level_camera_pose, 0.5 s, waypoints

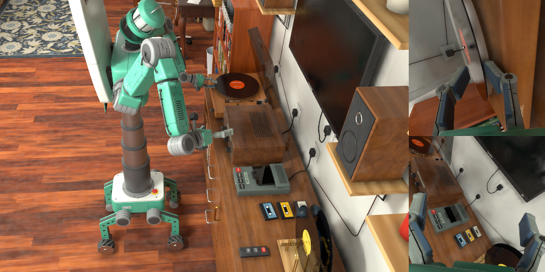R 92 1003 1189, 64 26 73, 76 -37 -53, 116. L 122 1470 2208, 96 28 9, -28 96 -2, 24. Base. Camera 1555, 2 66 75, 100 -4 0
R523751547564526573576463447116 L530867802596528509472596498024 B500500500

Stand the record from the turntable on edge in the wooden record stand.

L532868802596528509472596497000
